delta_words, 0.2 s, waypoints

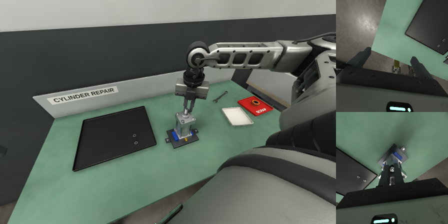R 85 321 345, 0 100 0, 97 0 -23, 12. L -409 224 77, 0 100 0, 84 0 54, 110. Base. Head -33 45. Camera 477, 0 71 71, 100 0 0

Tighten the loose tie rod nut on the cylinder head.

R right 2 near 1 cw 28 close 12 L right 0 B500500500 E501500
